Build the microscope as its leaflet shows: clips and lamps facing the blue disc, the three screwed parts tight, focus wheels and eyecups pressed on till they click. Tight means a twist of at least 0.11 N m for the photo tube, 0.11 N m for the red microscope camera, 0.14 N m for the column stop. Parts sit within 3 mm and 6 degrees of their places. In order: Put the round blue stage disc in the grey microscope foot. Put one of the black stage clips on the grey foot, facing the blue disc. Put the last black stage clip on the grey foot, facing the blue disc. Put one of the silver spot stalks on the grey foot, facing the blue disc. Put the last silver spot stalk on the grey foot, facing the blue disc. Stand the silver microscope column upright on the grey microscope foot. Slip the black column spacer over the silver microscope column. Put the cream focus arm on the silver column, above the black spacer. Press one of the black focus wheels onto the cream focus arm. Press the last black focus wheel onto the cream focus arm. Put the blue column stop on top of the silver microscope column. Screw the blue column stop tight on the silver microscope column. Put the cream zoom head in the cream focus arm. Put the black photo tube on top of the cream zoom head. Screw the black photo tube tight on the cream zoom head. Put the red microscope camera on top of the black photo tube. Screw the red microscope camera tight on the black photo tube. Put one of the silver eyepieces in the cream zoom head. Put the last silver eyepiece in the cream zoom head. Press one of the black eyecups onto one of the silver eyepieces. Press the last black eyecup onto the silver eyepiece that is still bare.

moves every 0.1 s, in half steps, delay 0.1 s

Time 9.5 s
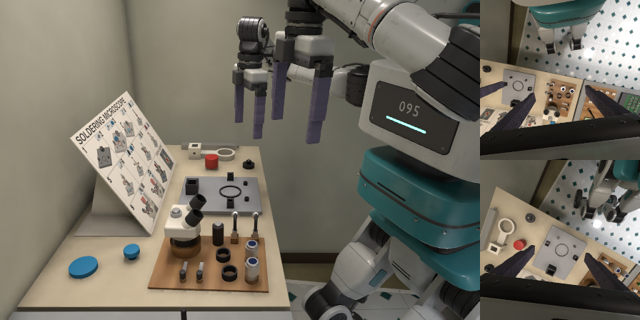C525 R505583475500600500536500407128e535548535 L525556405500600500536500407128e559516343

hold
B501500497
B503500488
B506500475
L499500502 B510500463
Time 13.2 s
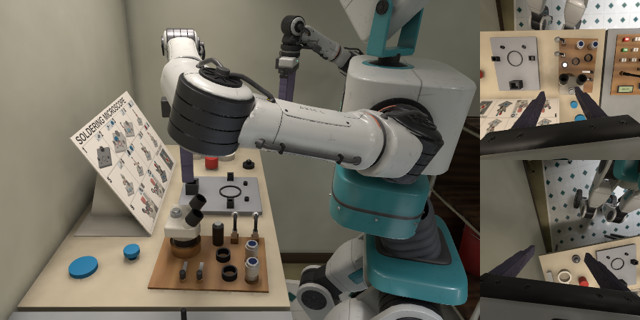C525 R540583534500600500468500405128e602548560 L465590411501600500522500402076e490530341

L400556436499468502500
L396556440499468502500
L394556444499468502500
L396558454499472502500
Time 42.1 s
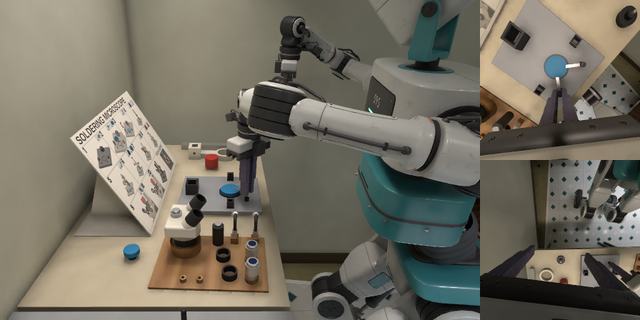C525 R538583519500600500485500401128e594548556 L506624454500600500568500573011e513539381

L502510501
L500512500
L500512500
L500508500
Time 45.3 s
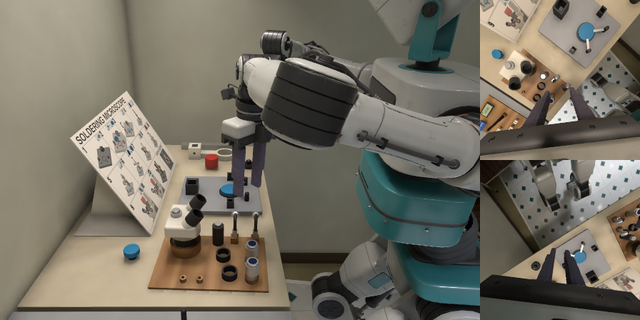C525 R519591468501600499428500431023e549539532 L504594408499600501568500573050e520524330

R453518374496562500500 L496460386
R451518373496562500500 L496460395
R453522379496558500500 L497462408
R455526384496554500500 L496466419
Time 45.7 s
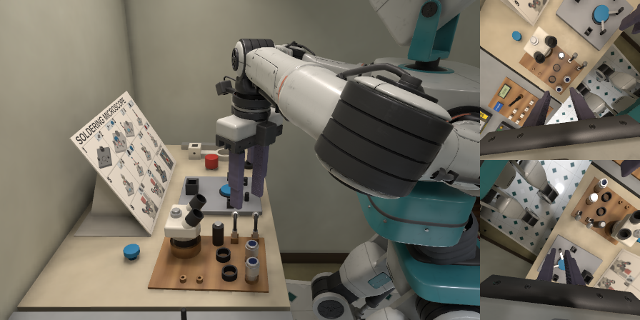C525 R508595440501600497404500471023e534539509 L503585384499600501568500573050e531525311

R460532397496542500500 L496472432497500496500e535500463
R464534412497530501500 L497476446
R472538432497518501500 L499482460
R479540450497510501500 L499488473
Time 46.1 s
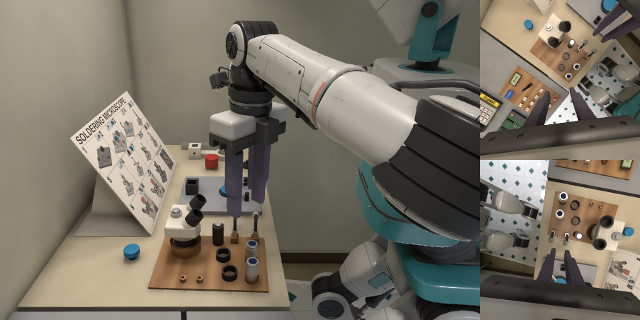C525 R500602419501600496400501499023e528542489 L502579370500600501568499573050e538526304

R486538474 L500494487
R493532490
R499518497
R500506500
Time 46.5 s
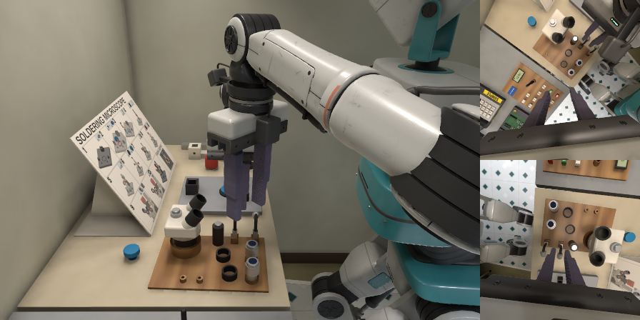C525 R498610413501600495400501502023e527545486 L502578367500600500568500573050e539526303

L500500500
hold
hold
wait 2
R499524497
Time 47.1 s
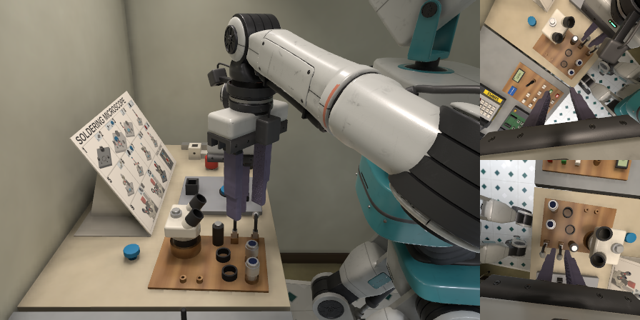C525 R498610413500600495400500502023e528545486 L502578367500600500568500573050e538526303

R499550497500502500500
R497560496499504502500
R498558495
R500548496
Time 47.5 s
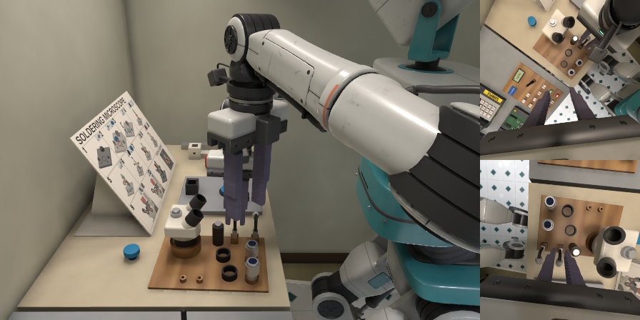C525 R498622412500600494400500503023e527552485 L502578367500600500568500573050e538526303

R499534497500502500500
R498518499
hold
hold
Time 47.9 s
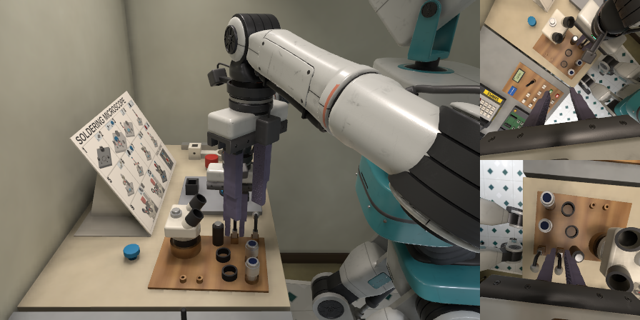C525 R498627412500600494400500504023e528554485 L502578367500600500568500573050e538526303

R500500500500500500478
hold
hold
hold
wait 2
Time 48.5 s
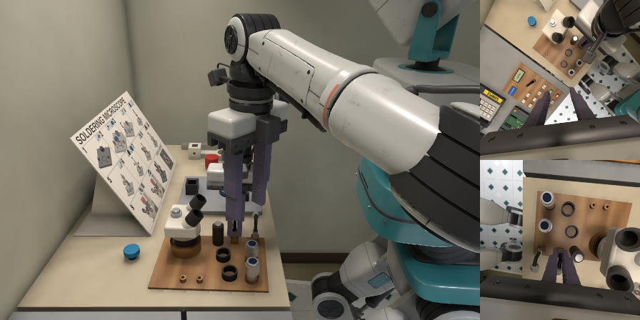C525 R498627412500600495400500504011e528554485 L502578367500600500568500573050e538526303

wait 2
R500500500506500501500 L514518498
R501498498511500501500 L533538496
R500494500509500500500 L543548493
R500488500 L545552493
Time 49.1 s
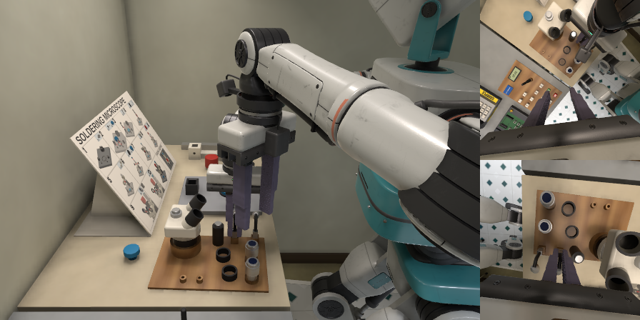C525 R498626412500600500400500504011e527553481 L508585366500600500568500573050e541530300

R499470502 L542546495
R500450509500504500500 L535538496
R499444535500524500500 L526528497500500500500
R496450560500546500500 L517520497
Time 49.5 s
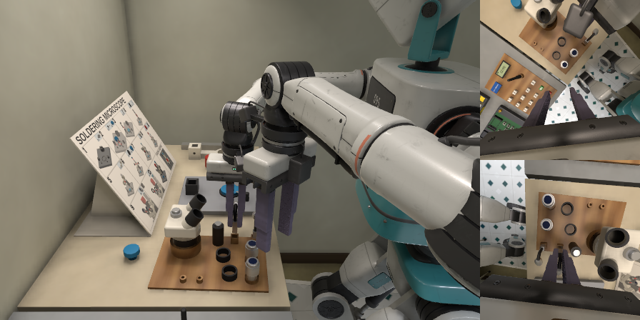C525 R497617415499600500401499512011e527548485 L516594365500600500568500573050e545534296

R495466568499564497500 L509510500
R495480564499576497500
R498490561501582498500
R497492558502582501500
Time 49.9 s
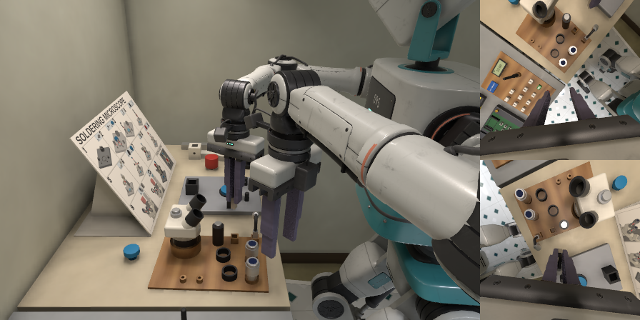C525 R497612430500600499422500563011e530545498 L517595365500600500568500573050e545535296

R497492558502582501500e513488544
R497492558501582498500e516484545
R495494557501582498500e517490543 Le503494499
R495494557501582498500
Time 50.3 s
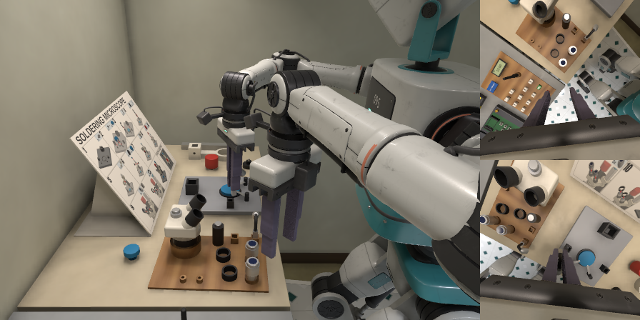C525 R496610443500600500475500597011e533543508 L517595365500600500568500573050e545534296

R497494558500582500500
R497494558502582501500
R497494558503582499500
R498496556501582498500
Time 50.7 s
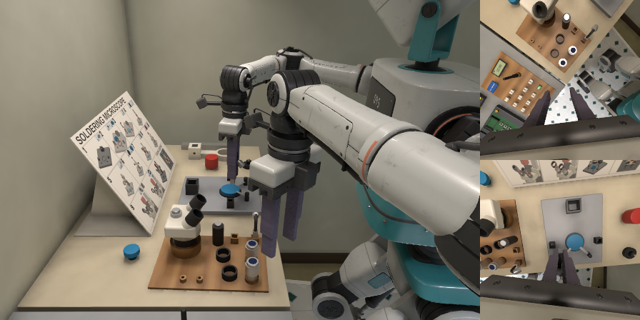C525 R495609456500600500537500593011e538542517 L517595365500600500568500573050e545534296

R497496558500582500500
R497496558500580500500
R495498557501580498500
R495498557501580498500
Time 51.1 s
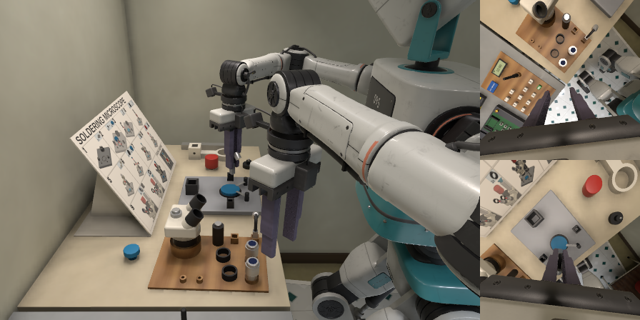C525 R494608469500600500585500553011e543542526 L517595365500600500568500573050e545534296

R497502563502576501500
R497510567502566501500
R496524556500546500500
R496534542500524500500
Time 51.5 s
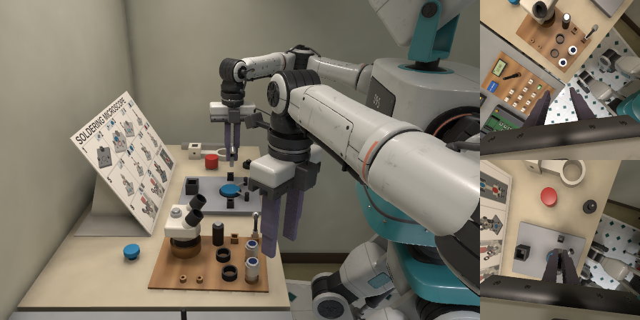C525 R494611482500600500600500507011e549543533 L517595365500600500568500573050e545534296

R498536523503510499500e507508508
R499530506
R500516500500500500500
hold
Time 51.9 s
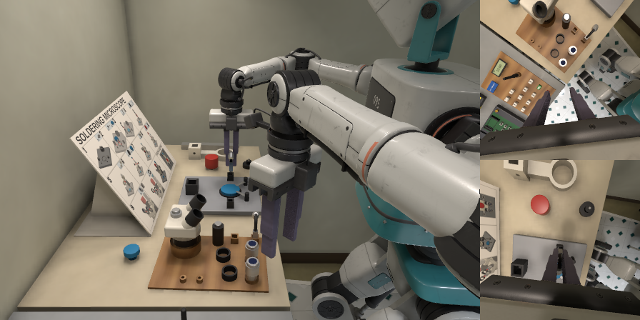C525 R493617485501600501600499502011e550545534 L517595365500600500568500573050e545534296

hold
hold
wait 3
R500504500
R498508499499500502500
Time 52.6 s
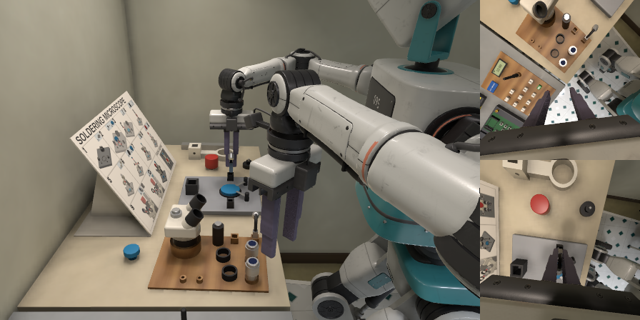C525 R493617485501600500600499502011e550545534 L517595365500600500568500573050e545534296

R496510498
R498510499
R500512500
R500512500
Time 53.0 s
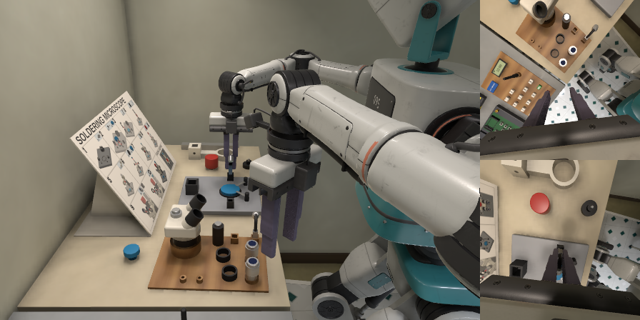C525 R493620485500600500600500502011e550546534 L517595365500600500568500573050e545534296

R500512500
R500510500
R500510500
R500512500
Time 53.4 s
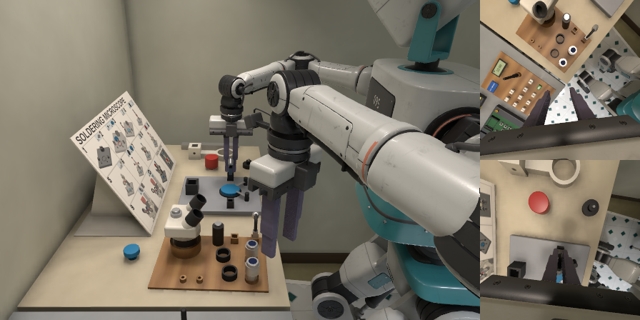C525 R493622485500600500600500503011e550547534 L517595365500600500568500573050e545534296

R500512500
R500510500
R500508500
R500506500
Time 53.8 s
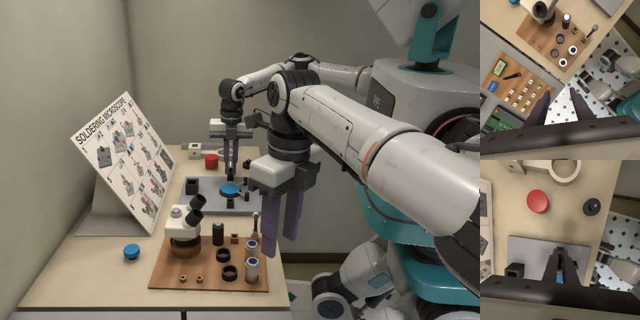C525 R493624485500600500600500502011e550548534 L517595365500600500568500573050e545534296

hold
hold
R500500500
hold
hold
hold
R500500500500500500515
R500500500500500500511
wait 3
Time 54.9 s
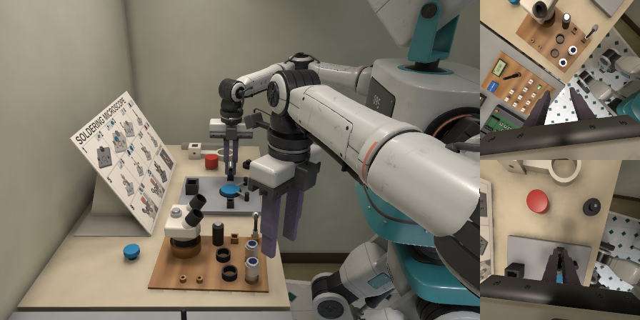C525 R493624485500600500600500503022e550548534 L517595365500600500568500573050e545534296

hold
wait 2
R500470500 L496506527500506500480
R500438500 L490510559499514502500
R504418502500496500500 L485510593497536501500
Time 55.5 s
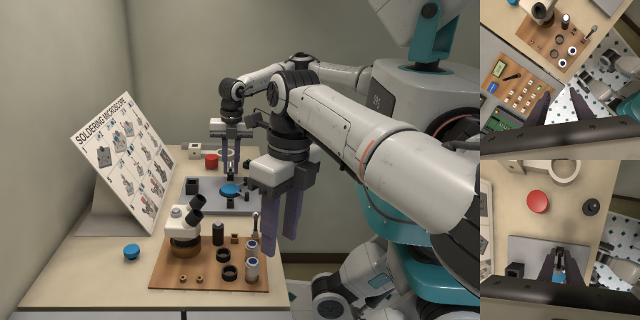C525 R493619485500600500600500503022e550545534 L517596369500600500571500571050e540532301

R515410505500486500528 L482508615496560498500
R543422516501460498500 L482506624496568498500e415474615
R571444527501434498500 L484506620498566499500e432480616
R582468532498426499500 L486514606498560499500
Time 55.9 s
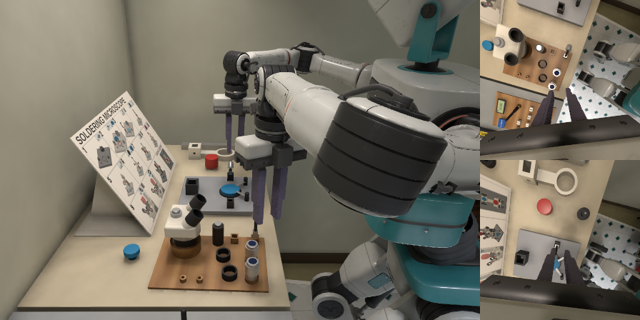C525 R500602488500600500597500524022e557539539 L513598394500600496594501534030e521527326

R582484532498430499500 L487524589498552499500
R570488526501442498500 L488536563500536500500
R556488522501458498500 L491544538502518501500
R542488515501476498500 L496542518502508501500
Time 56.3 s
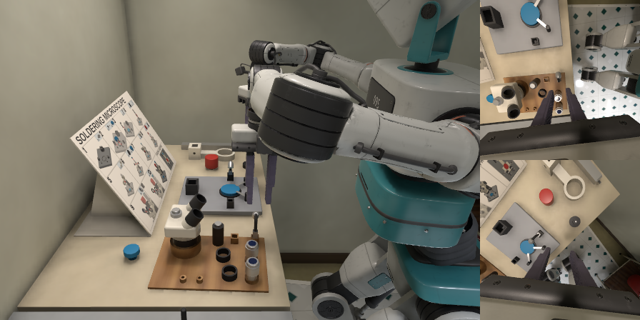C525 R516597494499600500574501567050e570540548 L511604412500600494600500501030e514530341

R528492511501490498500 L497534505
R514496504 L498518499
hold
hold
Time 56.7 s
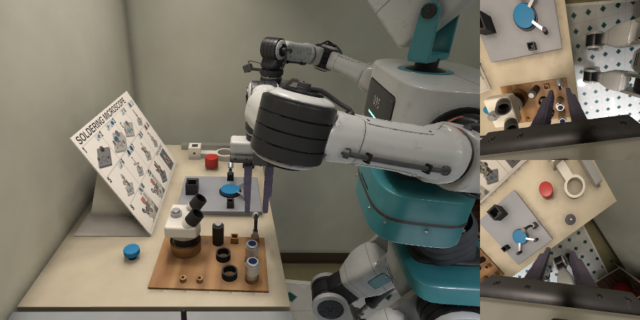C525 R521596496499600500569500572050e573540549 L510610413499600495600500499030e513533342

L500500500
hold
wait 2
L500524500
L501550498
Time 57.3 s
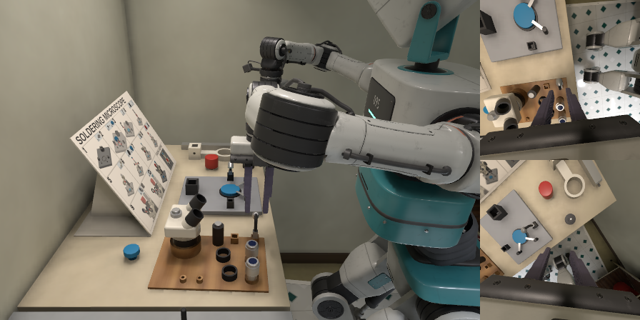C525 R521596496500600500569500572050e573540549 L510611413499600495600501499030e513534342

L502560496501502498500
L499558497
L499548497
L501536498500500500500
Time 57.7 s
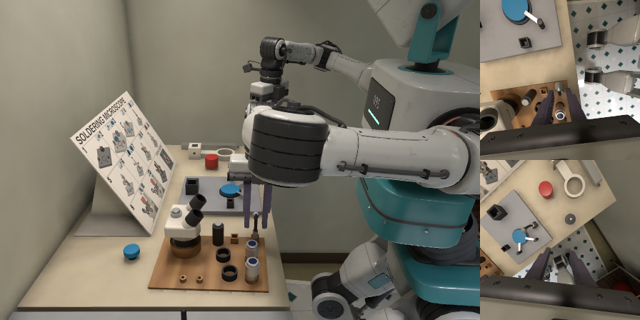C525 R521596496500600500569500572050e573540549 L510624412500600495600500498030e512540342

L500518500e499500502
L500504500e500496500
Le500498500
L500500500500500500470
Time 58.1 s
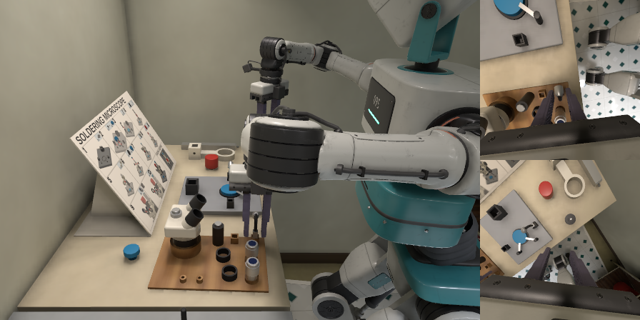C525 R521596496500600500569500572050e573540549 L510627412500600495600500498030e512541343

hold
hold
hold
hold
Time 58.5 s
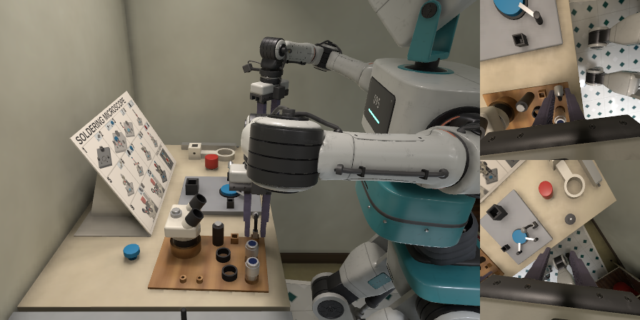C525 R521596496500600500569500572050e573540549 L510627412500600495600500498011e512541343

hold
hold
hold
L501500498506500501500
L501500498511500501500
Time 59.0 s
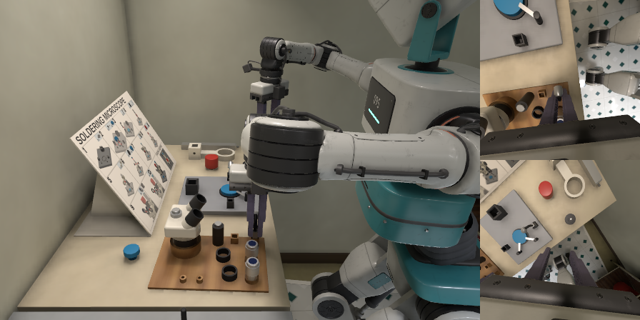C525 R521596496500600500569500572050e573540549 L510627412500600497600500498011e512541341

L501496498507500499500
L500488500
L499464502
L495442511500500500500
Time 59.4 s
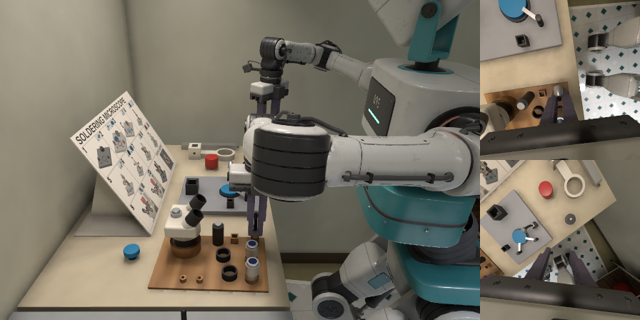C525 R521596496500600500569500572050e573540549 L510623412500600500600500499011e513540339

L481434542500498500500
L465438574
L453454595500496500500
L453472601
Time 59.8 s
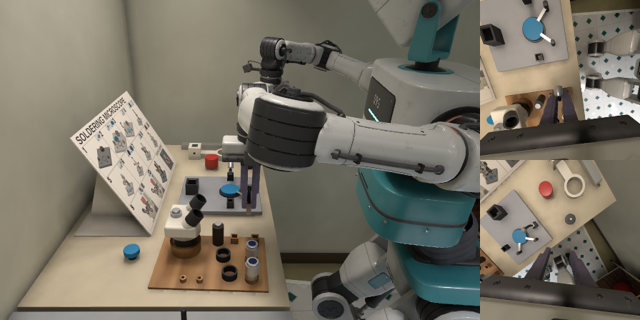C525 R521596496500600500569500572050e573540549 L503610426501600500600499500011e511535352

L456488594501496503500
L460500581501496503500
L471520557
L481538535
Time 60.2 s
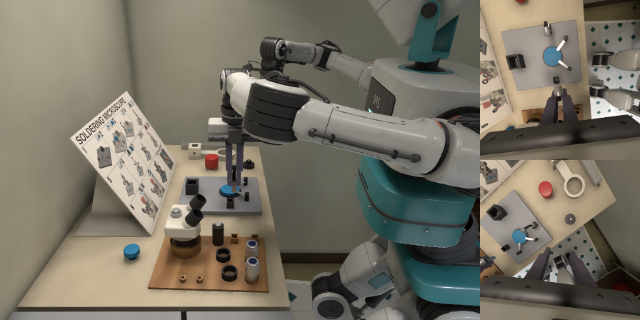C525 R521596496500600500569500572050e573540549 L495610444501600499600499503011e511537371

L491542515
L496534503
L500518500
hold
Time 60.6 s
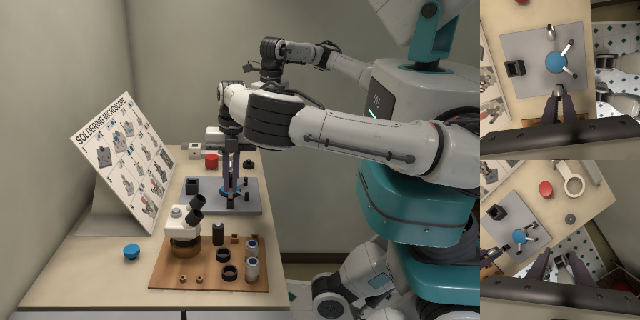C525 R521596496500600500569500572050e573540549 L494617446500600500600500503011e511541373

L500500500
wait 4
L500502500
L502504501
L502508501
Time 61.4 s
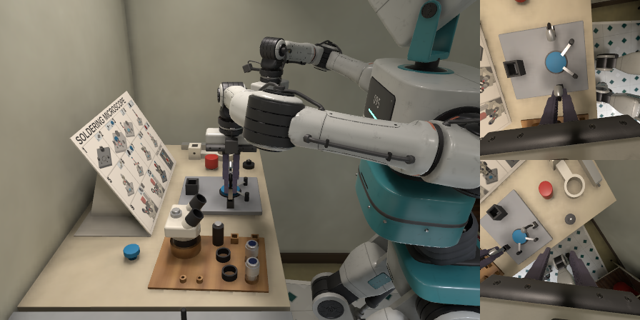C525 R521596496500600500569500572050e573540549 L494618446500600500600500503011e511541374

L500510500
L500510500
L500512500
L500512500
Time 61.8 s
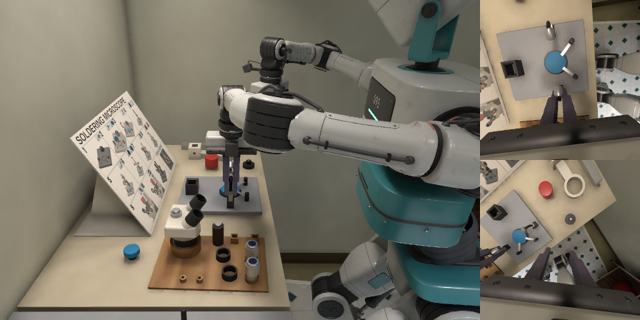C525 R521596496500600500569500572050e573540549 L494620446500600500600500503011e511542374

L500512500
L500510500
L500510500
L500512500
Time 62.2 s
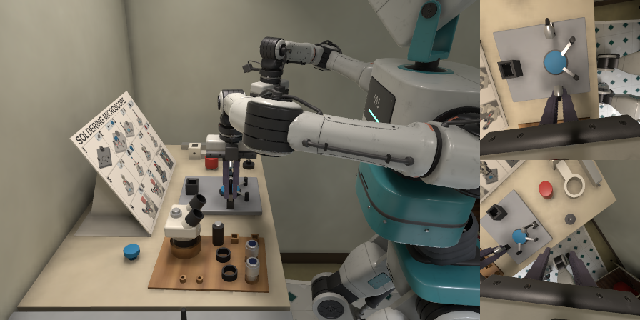C525 R521596496500600500569500572050e573540549 L494622446500600500600500503011e511543374

L500512500
L500508500
L500504500
hold
hold
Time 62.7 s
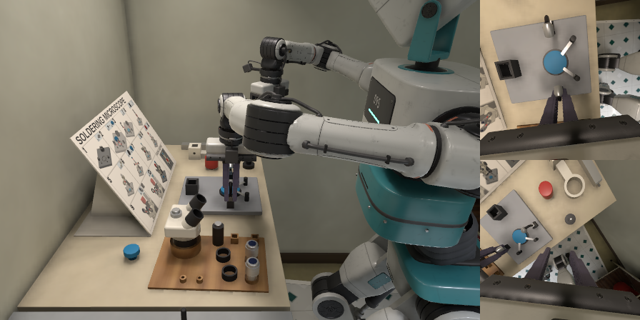C525 R521596496500600500569500572050e573540549 L494624446500600500600500503011e511544374

L500500500
hold
hold
hold
L500500500500500500514
L500500500500500500511
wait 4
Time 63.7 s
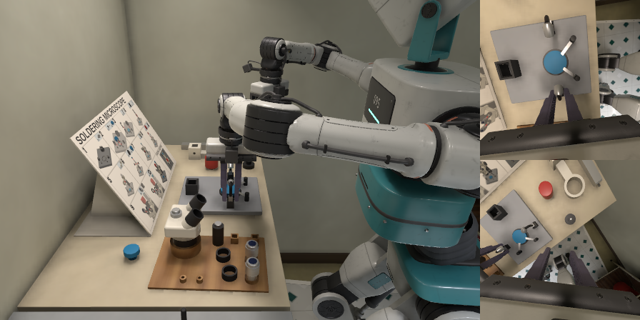C525 R521596496500600500569500572050e573540549 L494624446500600500600500503022e511544374

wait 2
R487510523499496502500 L500474500
R471520548499492506500 L500446500
R455532574500482518500 L500430500500498500500
R441538594503468532500 L503426495
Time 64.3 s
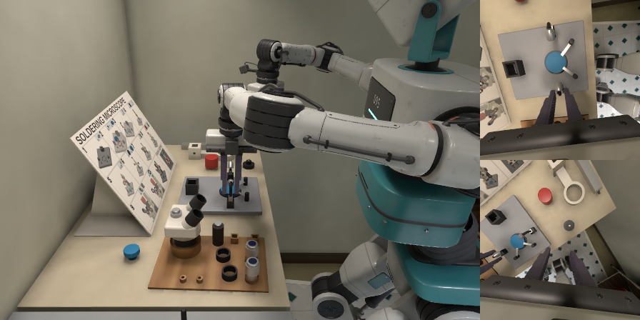C525 R515600505493600500563504577050e578543552 L494614446500600500600500503022e511539373

R436538605506460540500 L514430471
R435534606509456546500 L525438441500500500528
R435532606515456549500 L537456411
R435532606517458548500 L545472393
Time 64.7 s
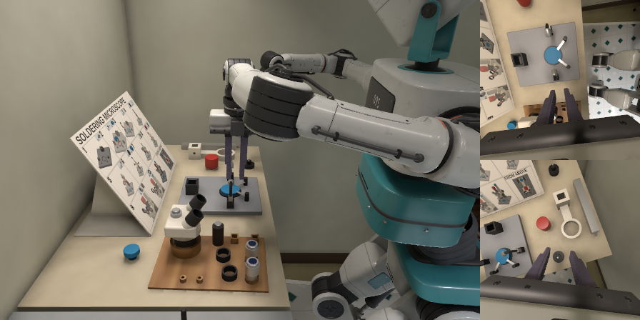C525 R501608529462593499532514594050e597549556 L499600434499600501600501504022e512531359

R435532602520462547500 L549488386
R436532594522466543500 L550494384
R441532579521472536500 L547496390
R444534562518480528500 L544498397e537500402
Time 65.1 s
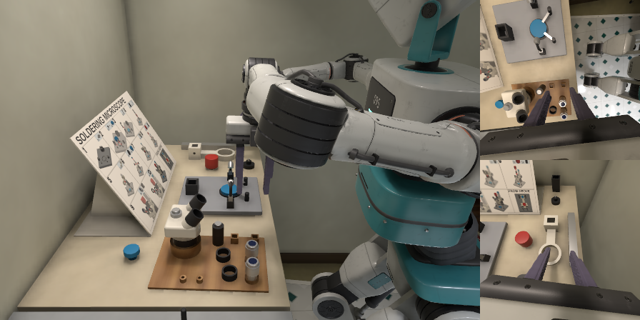C525 R487616549437577498503505600050e604551557 L510598409499600501600501503050e516530333

R451534543511488518500 L539496408e540500415
R459534527506494511500 L535494419e540502428
R466530511 L529494434e537504440
R476522504 L523494447e533504454
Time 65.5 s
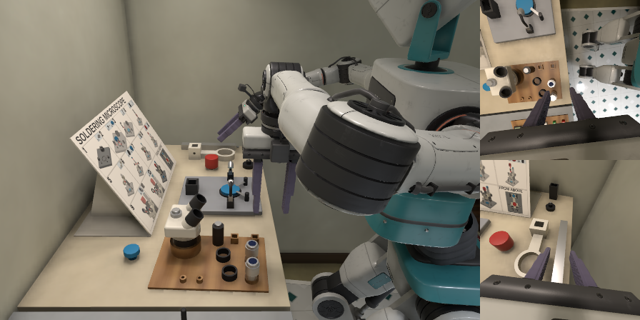C525 R478623556430571498496500600050e598553556 L518597391499600501600501504050e526531316

R487512500 L516494461
L513494473
L507498486
hold
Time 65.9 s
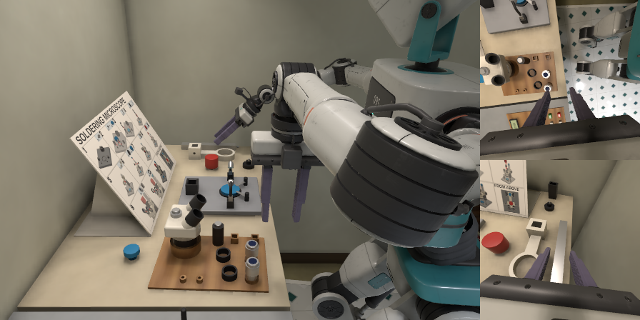C525 R477625556430571498497500600050e596554556 L520596385499600501600500503050e530531310

hold
L500500500
hold
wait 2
R488510501e483496499
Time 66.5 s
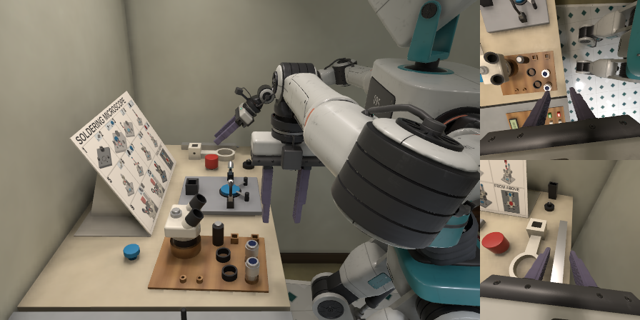C525 R477625556430571498497500600050e596554556 L520596385500600500600500503050e530531310

R476522500
R472526498500502500500
R476526500
R482520500
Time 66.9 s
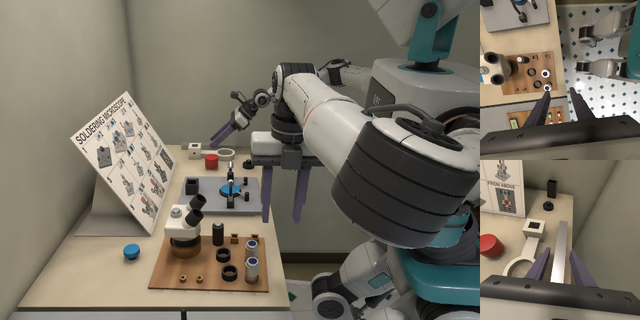C525 R471630556430571498498500600050e589555555 L520596385500600500600500504050e530531310

R487514500
R491506500
hold
hold
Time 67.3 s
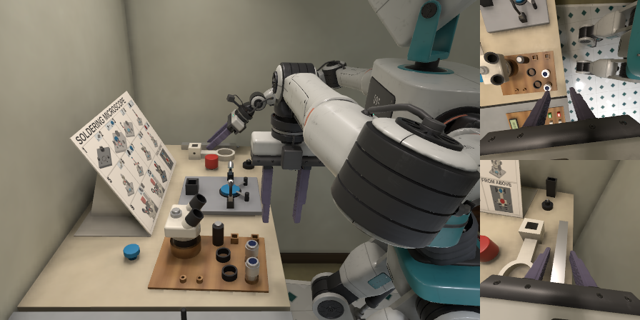C525 R469631556430571499497500600050e586556554 L520596385500600500600500503050e530531310

R502500501498500499460
R502500501498500499460
R500502500500500500460
R500502500
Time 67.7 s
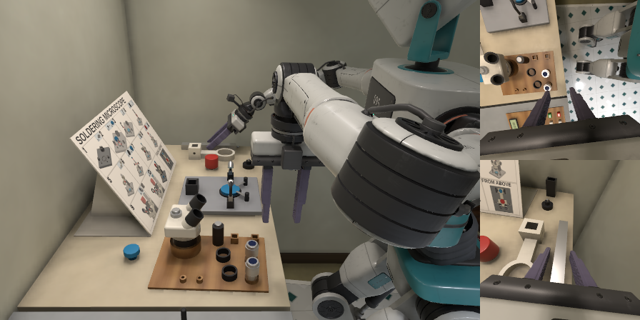C525 R469631556430571498498500600050e587556554 L520596385500600500600500503050e530531310

R500500500
R500500500500500500469
hold
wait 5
R500472500
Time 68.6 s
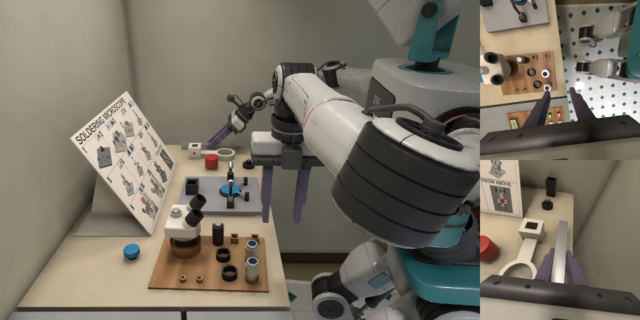C525 R469632556430571498498500600028e586556554 L520596385500600500600500504050e530531310

R500444496
R497422474
R497418446
R495428425
